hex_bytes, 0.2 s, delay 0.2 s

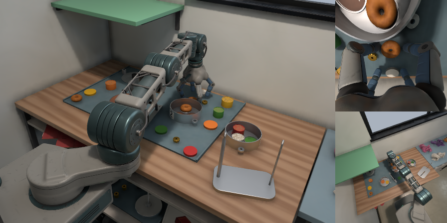R 139 634 1106, 9 99 13, -17 -11 98, 87, tips 0 -53 157, 53 0 157, 0 53 157, -53 0 157. Base. Camera 667, 1 55 84, 100 -2 0

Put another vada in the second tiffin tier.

80080080080080080098780089C8007628007FF80076B7FF89E8007FF800800800
